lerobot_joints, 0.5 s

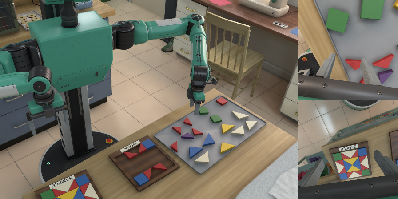R joints 105 56 -86 126 -74 98 -109, 443 -233 1042, 0 0 -100, 0 100 0, 110. L joints 85 86 -97 120 84 -80 -74, 432 460 850, -1 0 -100, 95 -31 -1, 56. Torso joints 573. Base. Camera 1350 -375 1853, -67 41 -62, 50 86 4
{"right_j1.pos": 104.7, "right_j2.pos": 56.4, "right_j3.pos": -86.5, "right_j4.pos": 125.6, "right_j5.pos": -74.1, "right_j6.pos": 97.9, "right_j7.pos": -109.5, "right_grip.pos": 100, "left_j1.pos": 85.0, "left_j2.pos": 85.9, "left_j3.pos": -96.8, "left_j4.pos": 119.5, "left_j5.pos": 84.0, "left_j6.pos": -80.2, "left_j7.pos": -74.1, "left_grip.pos": 51, "t1.pos": 572.8, "forward.pos": 0.0, "left.pos": 0.0, "turn_left.pos": 0.0}

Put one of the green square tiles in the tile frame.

{"right_j1.pos": 104.7, "right_j2.pos": 56.4, "right_j3.pos": -86.5, "right_j4.pos": 125.5, "right_j5.pos": -74.1, "right_j6.pos": 97.9, "right_j7.pos": -109.5, "right_grip.pos": 100, "left_j1.pos": 81.5, "left_j2.pos": 92.1, "left_j3.pos": -96.9, "left_j4.pos": 113.3, "left_j5.pos": 83.9, "left_j6.pos": -75.9, "left_j7.pos": -93.0, "left_grip.pos": 51, "t1.pos": 572.9, "forward.pos": 0.0, "left.pos": 0.0, "turn_left.pos": 0.0}
